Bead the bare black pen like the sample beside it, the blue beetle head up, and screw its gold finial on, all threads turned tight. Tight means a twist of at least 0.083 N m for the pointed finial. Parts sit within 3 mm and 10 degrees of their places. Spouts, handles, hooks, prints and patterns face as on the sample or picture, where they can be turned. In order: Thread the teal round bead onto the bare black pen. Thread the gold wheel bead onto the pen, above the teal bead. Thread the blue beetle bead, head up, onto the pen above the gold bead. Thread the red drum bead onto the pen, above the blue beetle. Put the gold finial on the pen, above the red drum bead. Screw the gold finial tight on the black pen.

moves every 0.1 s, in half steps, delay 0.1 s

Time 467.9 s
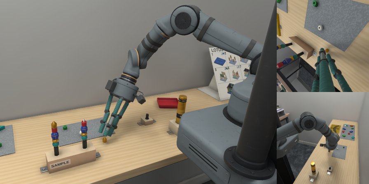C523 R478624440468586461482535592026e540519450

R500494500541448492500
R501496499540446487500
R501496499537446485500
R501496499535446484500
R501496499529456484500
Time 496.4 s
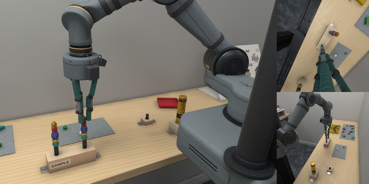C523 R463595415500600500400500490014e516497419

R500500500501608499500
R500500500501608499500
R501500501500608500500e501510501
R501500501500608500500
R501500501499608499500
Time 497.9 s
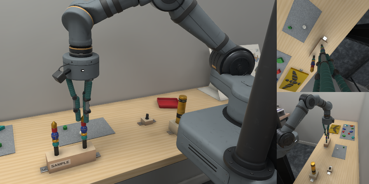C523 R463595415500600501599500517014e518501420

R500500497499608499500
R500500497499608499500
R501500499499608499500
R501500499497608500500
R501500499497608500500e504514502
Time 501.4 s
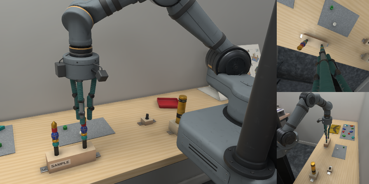C523 R463595415500600500486500599023e517498420

R501500501500392500500
R500500500500392500500
R497500500499392501500
R500500500499392501500
R500500500501392501500
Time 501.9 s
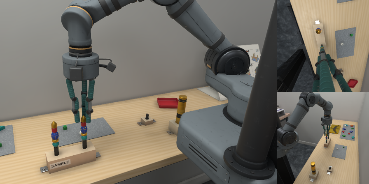C523 R463595415500600500408500540023e517498420

R500500500501392501500
R500500500500392500500
R500500500500408500500
R500500500500440500500
R500500500500466500486
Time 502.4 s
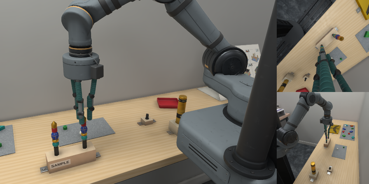C523 R463595415500600500413500450023e516496419

R500500500500482500500
R500500500500492500500
hold
hold
hold
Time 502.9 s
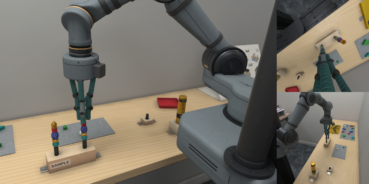C523 R463595415500600500420500440015e516496419

hold
R500500500500522500504
R500500500500548500500e504506502
R500500500500574500500
R500500500500594500500
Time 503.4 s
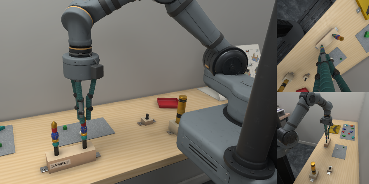C523 R463595415500600500408500461014e516497419

R500500500500606500500
R500500500501608499500
R500500500500608497500
R500500500499608499500e503508503
R503500500499608499500
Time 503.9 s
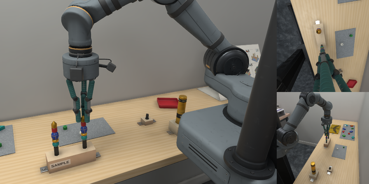C523 R462595415500600500417500556014e516497419

R503500500500608500500
R501500499500608497500
R500500500500608497500
R500500500499608499500e503510503
R503500500499608499500
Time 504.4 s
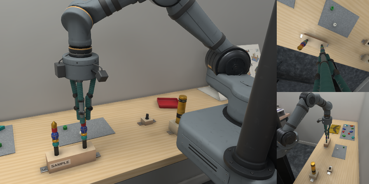C523 R462595415500600500505500600015e517498419

R503500500499608499500
R501500499499608499500
R500500497499608499500
R501500499499606499500
R501500499499586499500e503512503
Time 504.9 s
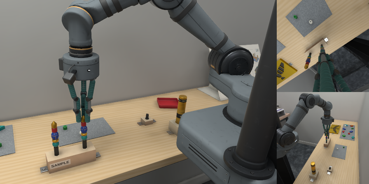C523 R463595415500600500588500548015e518500420

R501500499499564499500
R501500499499554499500
R501500499499550499500
R501500499500538500500
R500500500500526500500
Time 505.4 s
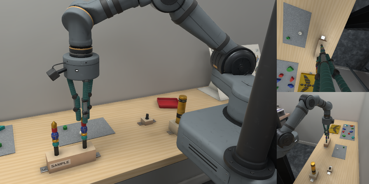C523 R463595415500600500600500493015e518502420

R500500500499520499500
R500500500499518499500
R500500500500518500500
R500500500500518500500
R500500500500518500500
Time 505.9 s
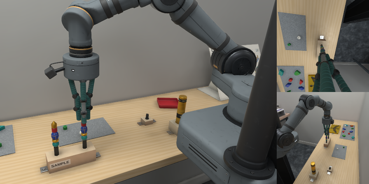C523 R463595415500600501597500475015e518502420

R500500500500518500500
R500500500500518500500
R500500500499518499500
R500500500499518499500
R500500500500518500500
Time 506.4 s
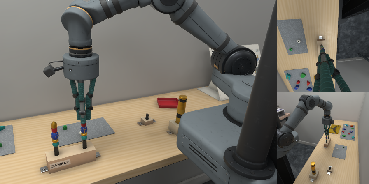C523 R463595415500600500591500459015e518502420

R501500499500518500500
R500500500500518500500
R500500500499520501500
R500500500500494500500
hold
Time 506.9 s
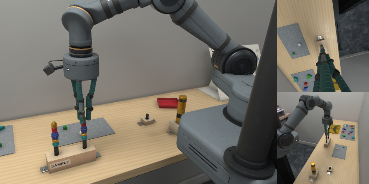C523 R463595415500600500584500446015e519503420

hold
hold
hold
R500500500500486500500
R500500500500476500513
R500500500500482500500
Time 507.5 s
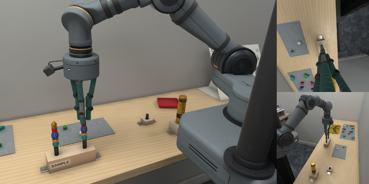C523 R463595415500600500590500455015e518502420

hold
hold
R500496500
R500482500
R500466500499500501500
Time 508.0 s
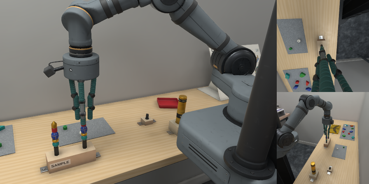C523 R463594415500600500593500463028e518502420

R500456500493500510500
R501450501485500519522
R507450507479500525500
R509450513476500527500
R513456518476500527500
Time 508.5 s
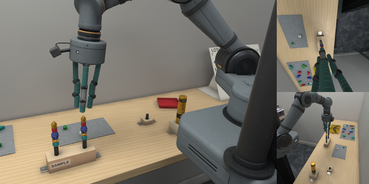C523 R463583415488599491592508462032e529495424

R516460523476500527500
R520466528476498527500
R524470532476498527500
R524476535478500526500
R521478532479500525500
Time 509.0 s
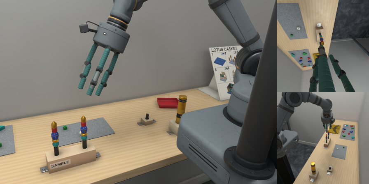C523 R468573422463588471588524460050e551489433

R517484525482500519500
R512490516488500514500
R505494509
R501498501
hold
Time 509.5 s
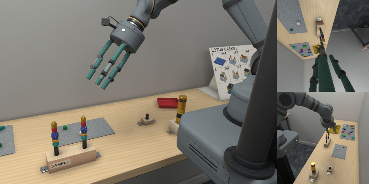C523 R473569428450577460584532456050e560489437

hold
hold
hold
hold
hold
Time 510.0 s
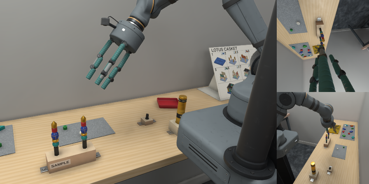C523 R473569428450577460584532456050e560489437

hold
hold
hold
hold
hold
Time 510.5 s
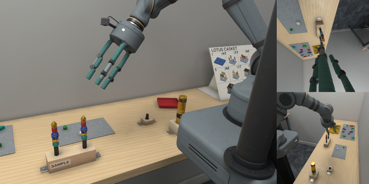C523 R473569428450577460584532456050e560489437

done
